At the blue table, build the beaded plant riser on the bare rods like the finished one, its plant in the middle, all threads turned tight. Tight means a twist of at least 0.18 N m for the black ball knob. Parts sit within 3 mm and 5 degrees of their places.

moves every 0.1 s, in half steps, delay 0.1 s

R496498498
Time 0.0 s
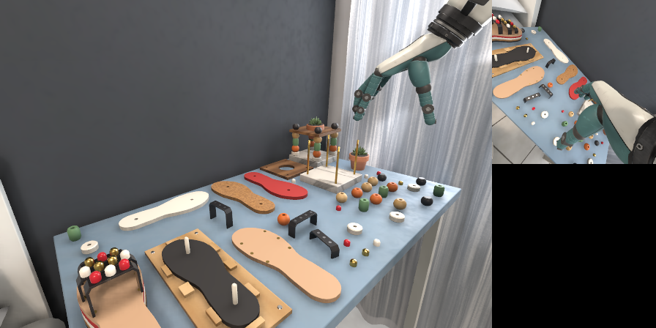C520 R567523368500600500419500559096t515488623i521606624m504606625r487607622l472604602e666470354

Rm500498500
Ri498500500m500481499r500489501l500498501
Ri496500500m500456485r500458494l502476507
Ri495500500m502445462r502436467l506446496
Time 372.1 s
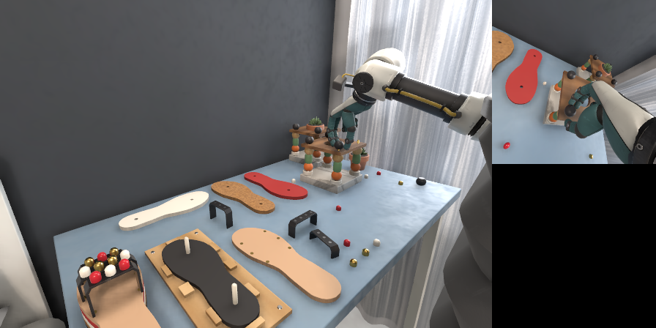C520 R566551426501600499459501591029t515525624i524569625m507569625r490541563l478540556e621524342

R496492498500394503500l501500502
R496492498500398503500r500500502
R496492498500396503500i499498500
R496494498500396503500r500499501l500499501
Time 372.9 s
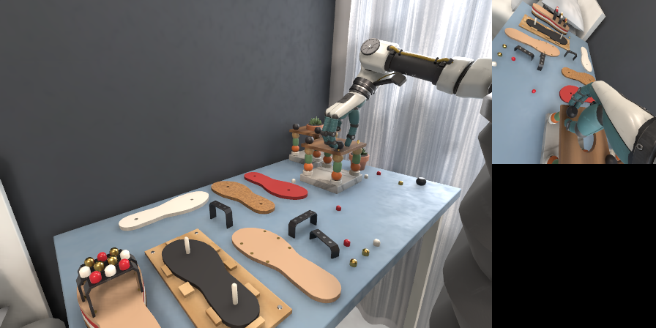C520 R566550426500600500403500476028t515525624i523568625m507569625r490540566l478539559e621508365

R496492495500454500500
hold
R502496496500498500500
hold
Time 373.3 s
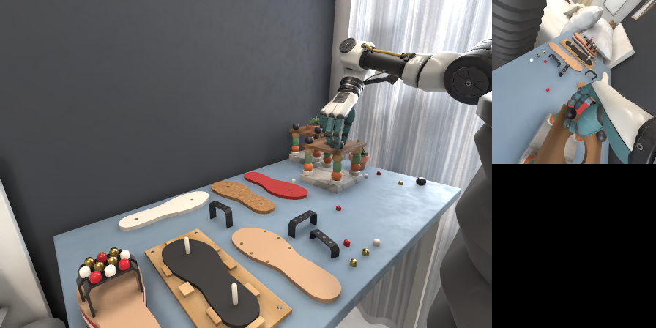C520 R565550426500600500426500433029t515525624i523569625m507568625r490540566l478539559e608504370

hold
hold
hold
hold
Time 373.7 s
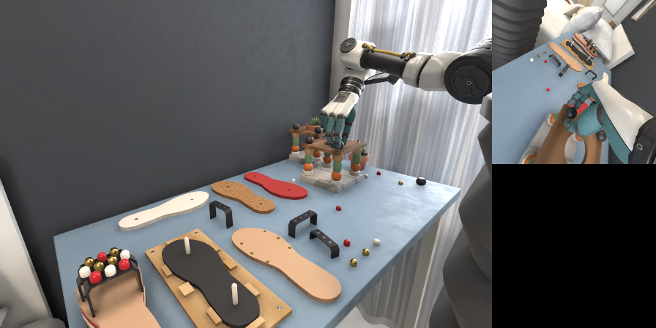C520 R565550426500600500426500433029t515525624i523569625m507568625r490540566l478539559e608503370

hold
R500498497
hold
hold
hold
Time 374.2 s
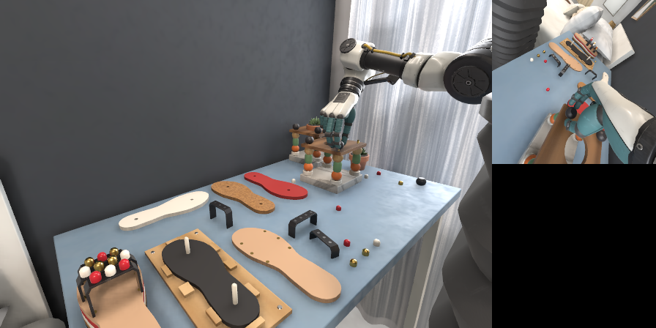C520 R565550426500600500426500433029t515525624i523569625m507568625r490540566l478539559e608503371

R499496496500504500500t500504500i500495500m500495500
R499496496500512500500
R500496497502548499500t500504500i500495500
R503496498502584499500t501507498i500497499m500497499
R504496495500602500500t502522493i499490497m499491496r500500498l501501498
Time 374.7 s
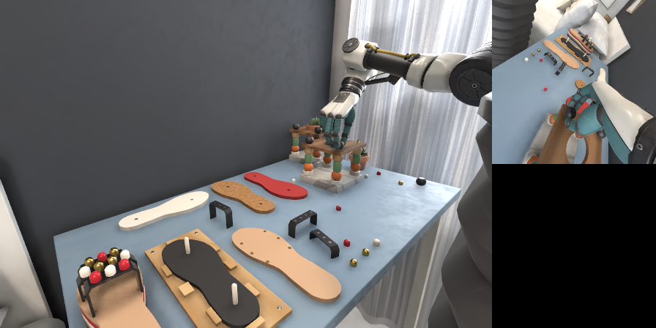C520 R565550426500600500421500439022t515527624i523565625m507565625r490540566l478539559e612505369

R502496496498608501500t504533485i498483493m499484492r500500497
R500496497501604502500t504529488i498484494m499485493l501501497
R498496497501602502500t505527489i497483494m499484493r500500497
R498496497501602502500t504524491i497485495m499485494r500500497l500500498
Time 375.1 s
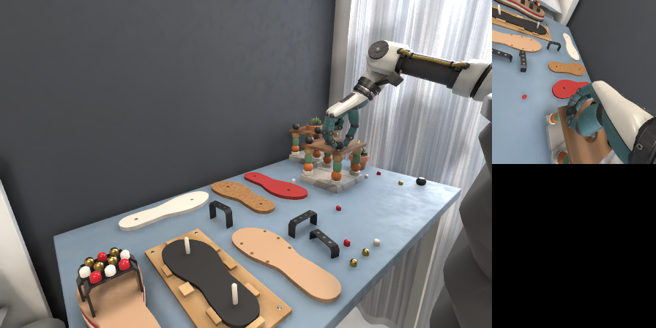C520 R566550426501600500400501505017t514532623i524564625m506564625r490540564l479540557e631511358

R499498498500604500500t504522492i497486496m500486495r500500497l500500498
R499498498500608500500t502517494i498490497m501491496r500500497l500500498
R499498498502610499500t501514496i498492498m501493497l500501498
R499498498500610497500t500510498i499494499m500495498r500501497l500501498
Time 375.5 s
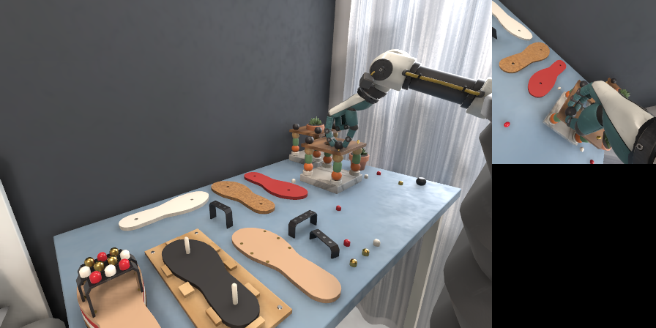C520 R565550426499600500436500577017t516531624i524564625m506563625r490540560l479540554e629520346

R500498500499612498500t500507498i499495498m500496498l500501498
R500498500499618498500t500506499i499496499m500497499l500501498
R499498498500620497500t500505499r500501499
R500498497500622497500t500508498i499495499m500496499
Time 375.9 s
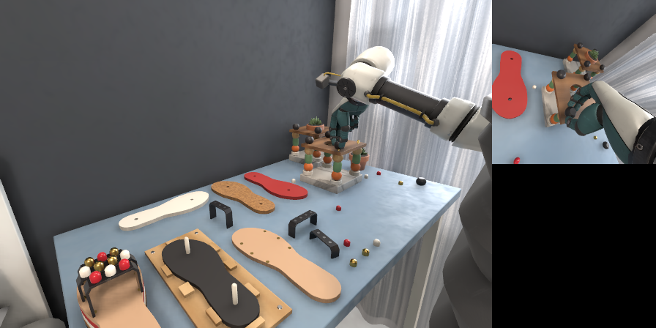C520 R565550426499600500510501599019t515530624i524564625m506563625r490541557l478541552e605527338

R500498497500620497500t501510497r499501499
R502498499499618498500t501508498r499501499
R500496497500586497500t501505499i499497499m500498499
R500496497502542499500t501506499r500501500
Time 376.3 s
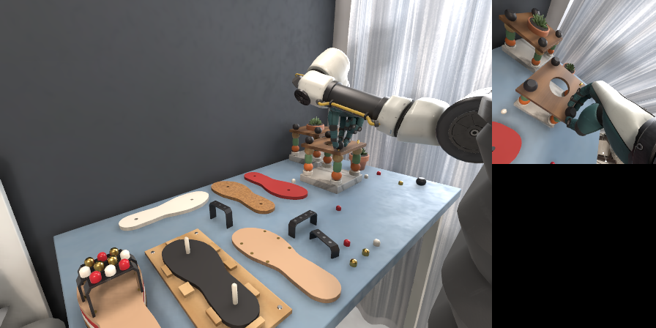C520 R565550426499600500575500566019t515530624i524564625m506563625r490542557l478542551e585521344

Rt501506499l501500501
Rm500497499r500500501
Rt501508498i499496499
Rt500505499i499497499m500498499
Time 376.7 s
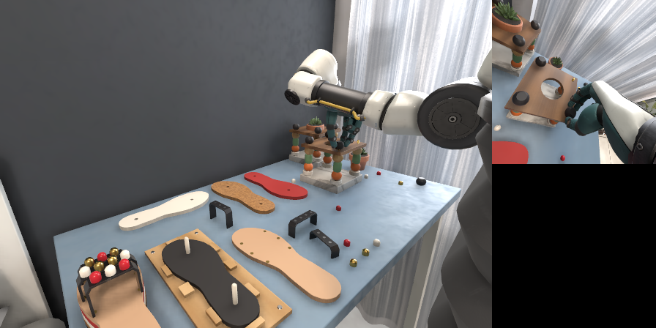C520 R565550426500600501591500542019t515529624i524564625m506563625r490543557l479542552e582518346

R500498497500496500500t500501500i500499500m500499500r500500499
R500498497500480500500t500498500i500502500m500502500
R500498497500440500500t500496500i500504500m500504500
R500498497500402500500
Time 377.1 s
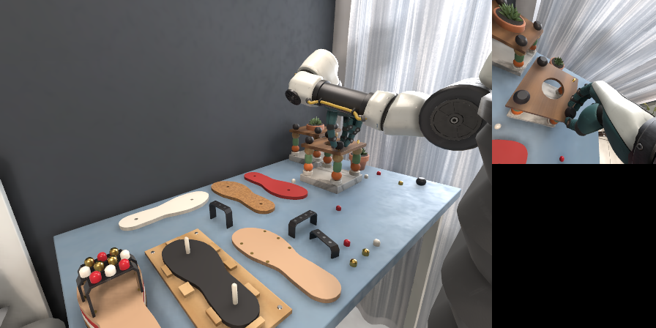C520 R565550426500600500588500547021t515528625i524564625m506563625r490542557l479542552e583519345

R500496497500382500500t500498500i500502500
R500494497500380500500m500501500r500499502l500499502
R502496499501380502500m500501500r500499504
R499496498501382502500l501498503
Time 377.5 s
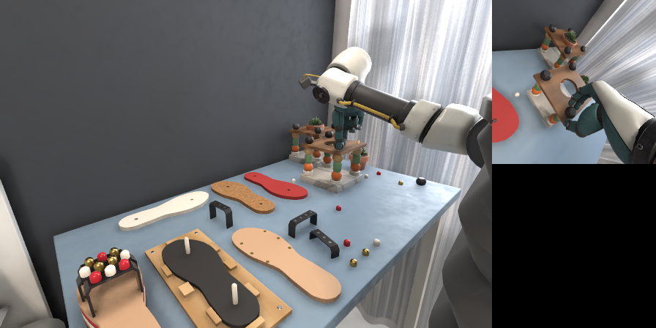C520 R566550426500600499532501595027t515525625i524568625m506567625r490542557l479542552e598526338

R499496498501386502500t500501500r500497504l500499502
R496496498501388502500r500499505
R498496497500390503500l500500502
R498496497500390503500r500501503
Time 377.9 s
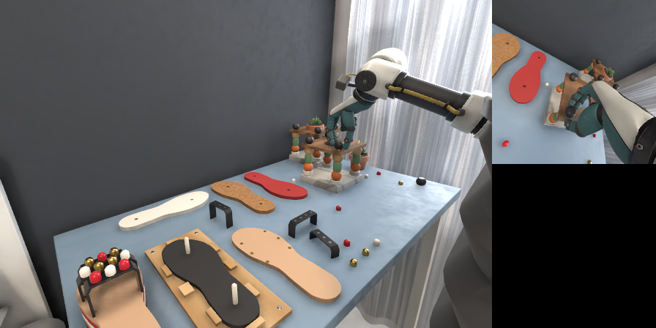C520 R566550426501600500461500592027t515525625i524568625m506568625r490540562l478540555e623524342

R499494498498394501500
R498494501498398501500l500500502
R498494501498400501500
R497494500500398503500
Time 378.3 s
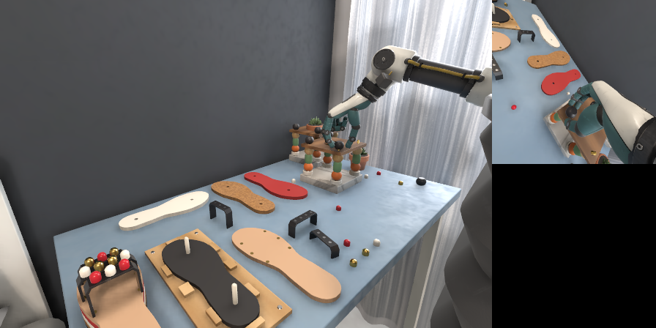C520 R566550425501600500405501532027t515526625i524568625m506568625r490540565l478540557e633513355

R499494498500394503500
R499494498498392501500l501499501
R498494497500394500500
R496494495500428500500
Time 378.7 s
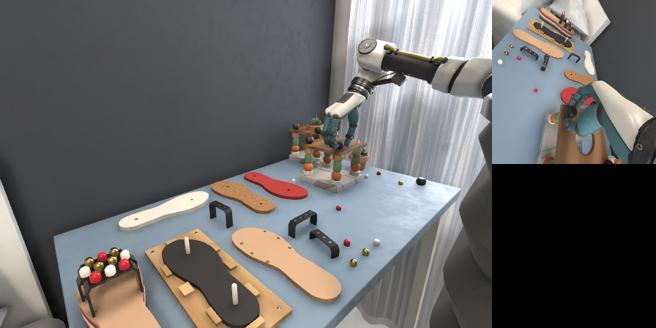C520 R566550426500600501408500460027t515526625i524568625m506568625r490540566l478540559e618507366

hold
R502496496499494498500
hold
hold
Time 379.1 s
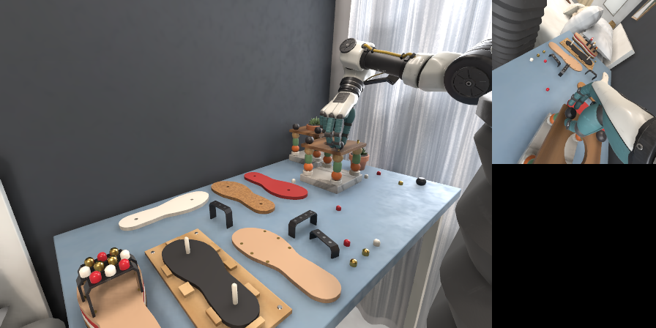C520 R565550426500600500426500433027t515526625i524568625m506568625r490540566l479539559e608504370

hold
R499496498500504500500t500502500
R499496498502514499500t501513497i499495499m500495499r500500499l500500499
R500498497502548499500t500504500i500496500m500496500r500500501l500500501
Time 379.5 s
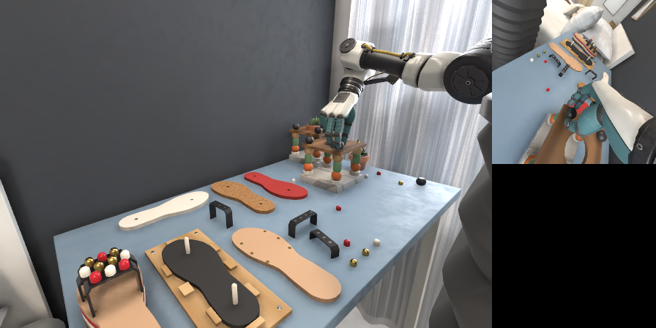C520 R565550426500600500425500434027t515526625i524568625m506568625r490540566l479539559e608503370

R502498496500584500500t501512497i499495499m500495499r500500499l500500499
R502496496501604502500t503526490i498488496m499490495r500500498l500501498
R502496496501606502500t505535483i497483493m499485492r500500497l501500497
R499498496501604502500t505530486i498484494m499486493r500500497l501500497
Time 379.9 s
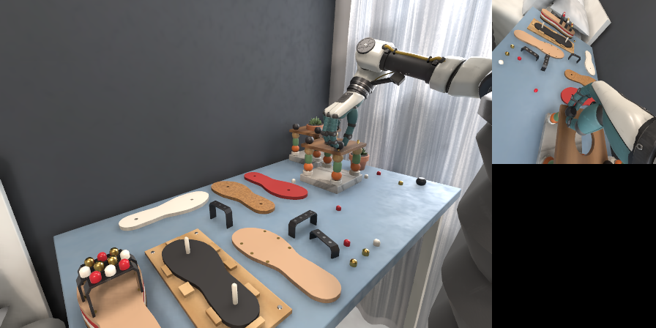C520 R566550426501600500403501477018t514532624i523565625m506565625r490540565l479539558e624508364

R498498497500602500500t504528488i498483494m500486494r500500497l501500498
R496496498500602500500t504527489i498484495r500500497l500500498
R496498498500604500500t504524490i498485495m500488495r500500497l500500498
R497498500501606502500t504520493i498489497m500491497r500500497l500500498
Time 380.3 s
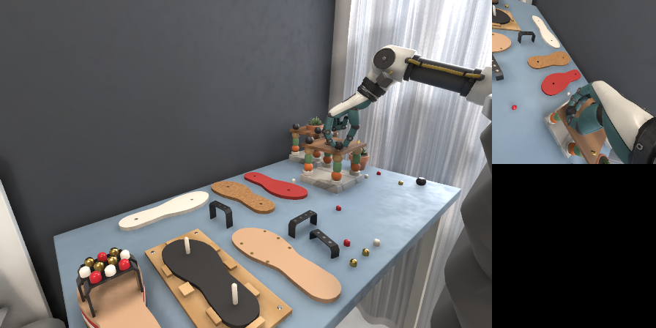C520 R566550426500600500412501548016t514533623i524564625m506564624r490540561l479539555e633515352

R497498500502610499500t503516495i498491498m500493498l500501498
R497498500502612499500t503513496i498493498m500494498r500501498l500501498
R497498500500614497500t502511496i498494498m500496498
R498500501499616498500t502510497m500497499r500501498l500501499
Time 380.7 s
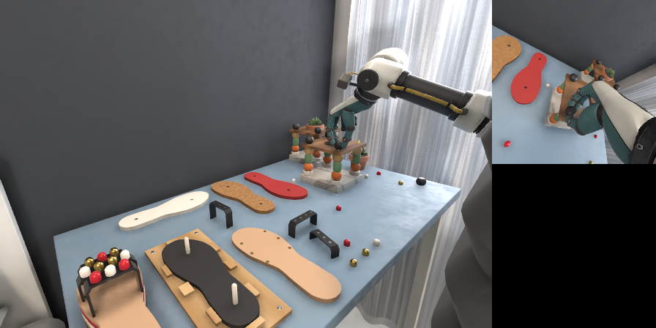C520 R565550425499600500470500595017t515532624i524565625m506564624r490540558l479540553e618525340

R500498500499620498500r499501499l500501499
R500498500499622496500t502517495i499492498m500494498
R499498498499620496500t503523492i499489497m500492497r499502499
R499498498498622497500
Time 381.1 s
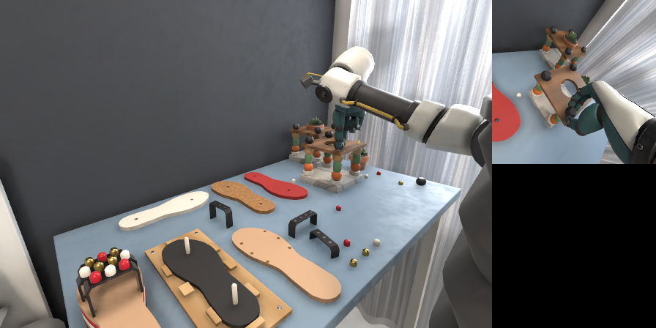C520 R565550426498600500550501587018t516530624i523564625m506563624r490541557l478541551e594525338

R502498499499590498500i498490497
R502496499500542497500t503520494i498491498m499494498
Rt504519494i498493498
Rt504517495m500495498
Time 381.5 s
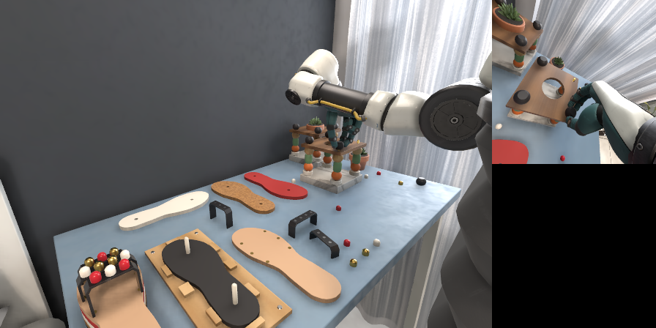C520 R565550426499600501591500542017t514531624i524563625m506563624r490543556l478541551e582518346

Rt504514496i499494498m500497499
R502498499499498498500t502509498i499496499m500498500
R502498499499496498500t500502500i500499500m500499500
R500498497499480498500t500499500i500502500m500501500
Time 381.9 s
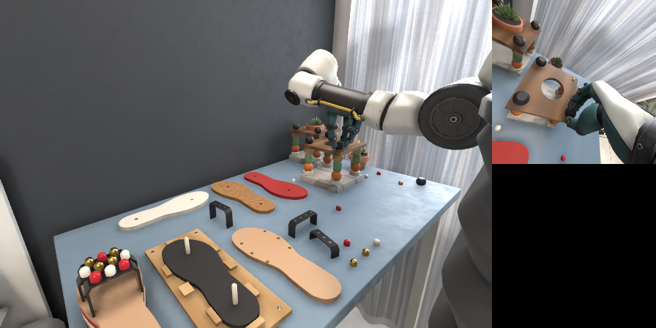C520 R565550426500600501591500542018t515530624i524563625m506563624r490543556l478541551e582518346

R500500497497440500500t500497500i500504500m500504500
R500500497498402501500
R502498496500384500500
R502496496502378499500t499500499
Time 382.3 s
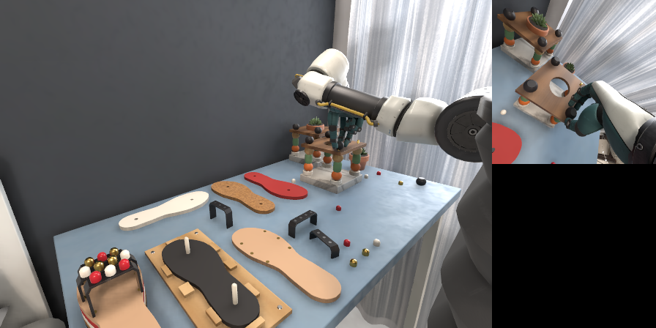C520 R565550426499600500569501573025t515526625i523567625m506566625r490543556l478541551e589523341

R500496497502380499500
R499496498500378500500m500499500
R498496497501384502500m500500499r500499501l500499501
R498496497501388502500t500499500m500501500r501497503l500499504
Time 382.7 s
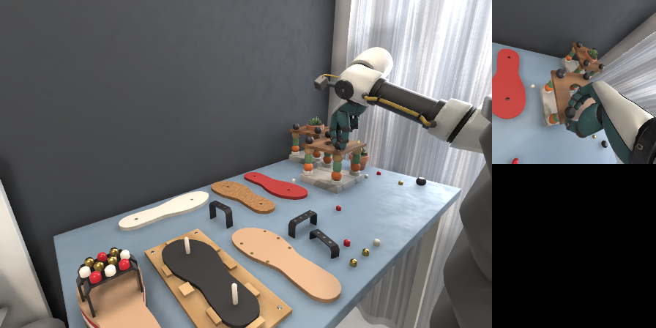C520 R566550426501600500501500600026t514526624i523567625m506567625r490543556l478541551e611527338

R498496497498390501500r500498506l500499503
R499496498498392501500r500499504l501499506
R499496498498394501500t501500501r500500503l501499504
R499496498498396501500r500500502l501499504
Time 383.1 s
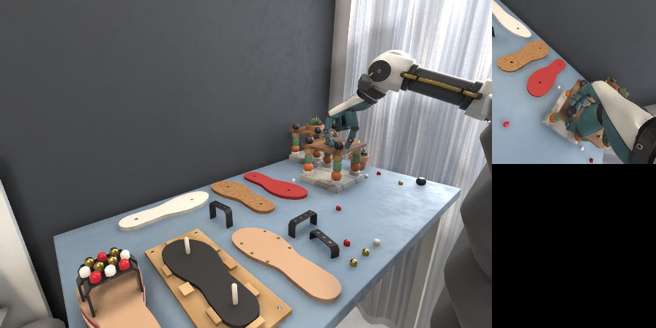C520 R565550426501600500423500564027t514525624i523568625m506567625r490540561l478540555e631518348

R499494498498396501500r500500502
R499494498500396503500r500500502
R497494500500394503500r500500502
R497494500498392501500
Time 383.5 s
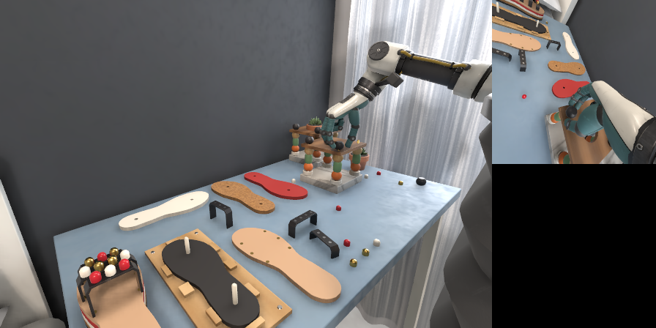C520 R566550426501600501400501497027t515526625i523568625m506568625r490540564l479539559e628510361

R498494497500396500500
R496494495500428500500r500500501
hold
R502496496499494498500
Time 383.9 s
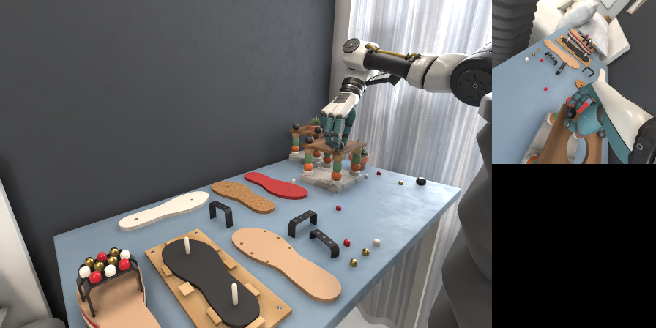C520 R565550426499600501421500438027t515526625i524568625m506568625r490540565l479539559e609504370

hold
hold
R499496498502504499500t500505500i500496500m500496501
R499496498502512499500
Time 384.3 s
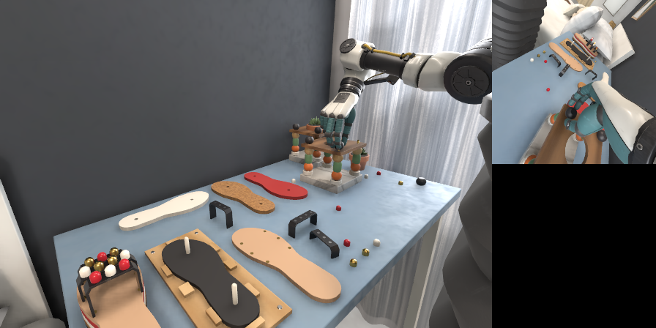C520 R565550426500600500426500433027t515526625i523568625m506568625r490540566l479539559e607503371

R500498497500548500500t500502499i500499500m501500500
R502498496500584500500t500510497i500497499m500498498r500501499l500500499
R504498495500604500500t501518495i499493498m500494497r500500497l500500497
R502496496501606502500t503524492i498488497m499489496l501500497
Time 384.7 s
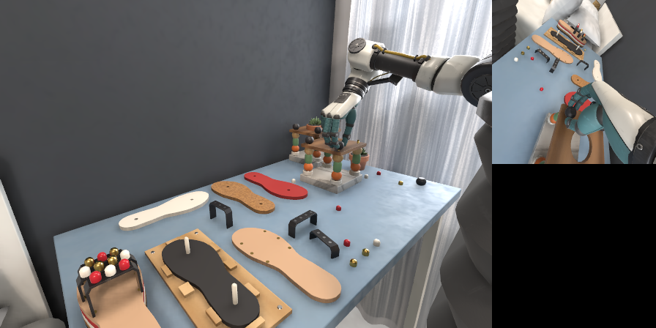C520 R565550426501600500409501459021t515529624i524565625m506566625r490540565l479539559e618507366

R498496497501606502500t505527489i498485495m499486494r500500497
R496496498501604502500t504524491m500487495r500500497l501501498
R496496498501602502500t504522492l500500498
R496498498500604500500t503519493i497488496m500490496r500500497l500500498
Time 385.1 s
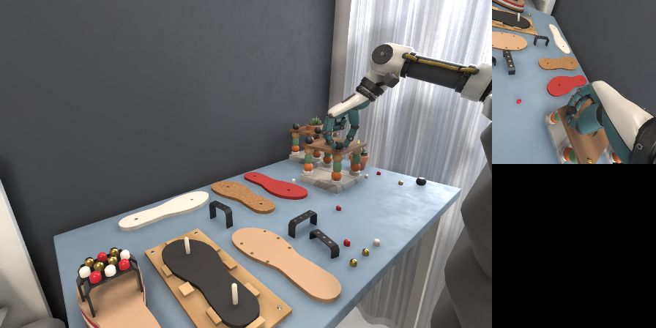C520 R566550426500600500405500531016t515533624i524564625m505564625r490540562l479539556e633513355

R499498498500608500500t503514496i498492498m500493498l500500498
R499498498502610499500t502511497i498494499m500495499r500501497l500501498
R499498498502608499500t502509498i499495499m500497499l500501498
R497498500499614498500t501507498m500497499
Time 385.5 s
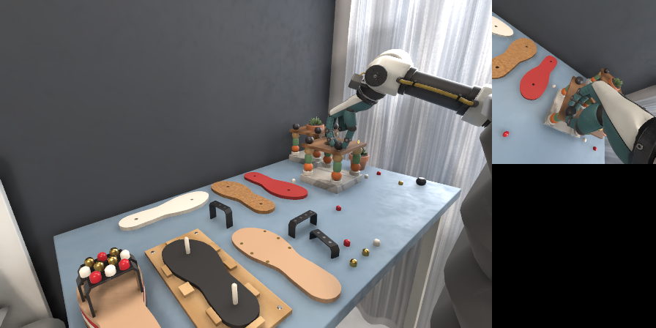C520 R566550425499600500452500588018t516532624i524565626m506564625r490540559l479540553e624523343

R500498500499618498500t501505499i499496499m500498499r500501499l500501499
R500498500499620498500t500504499i499497499m500499500r499502500l500501500
R499498498498622497500t500504499r499501501l500500501
R499498498498622497500m500501500r500500502l500500502
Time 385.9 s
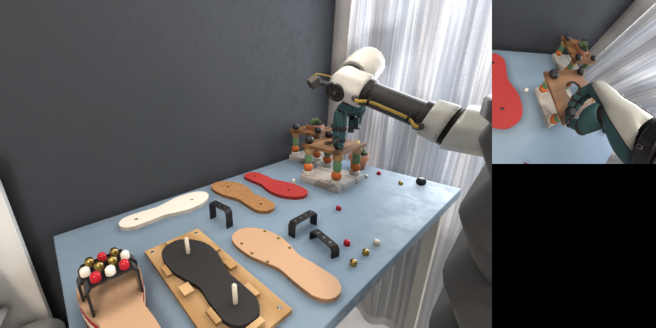C520 R565550426498600500531500595019t516530625i524564626m506564625r490542557l478541552e600527337

R499498498500620497500t501506499m500500499
R500498497500586497500t502507498i499496499m500499499
R500498497500542497500t502511498i499495499m500497499r500501499l501500500
Rt503513496i499494498m500495498r500501498l501500499
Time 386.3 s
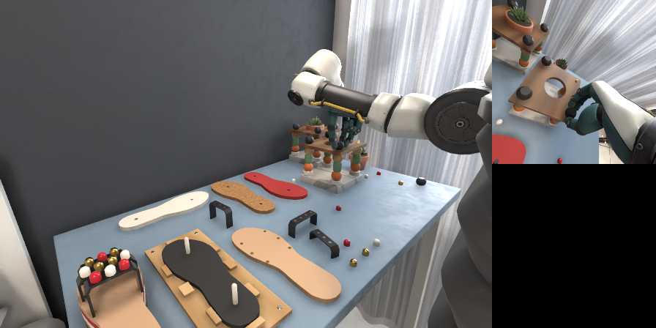C520 R565550426500600500589500546020t514529625i524564625m506564625r490542559l478541554e583519345

Rt503515496i499493498l500501498
Rt503513496i499494498m500496499r500501498
Rt502509498i499496499m500498500r500500499l500500499
R502498499498496501500t500502500i500499500m500499500r500500501l500499501
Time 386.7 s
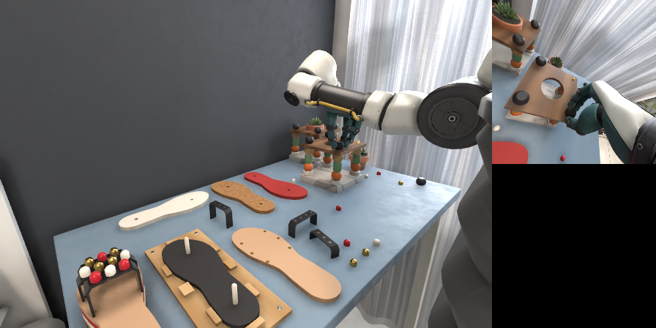C520 R565550426501600501591499542018t515530624i524564625m506563624r490543557l478542552e581518346

R502498499498480501500t500498500i500502500m500502500
R500498497501438502500t500497500i500504500m500504500
R500498497501400502500
R502498496500382500500i500502500
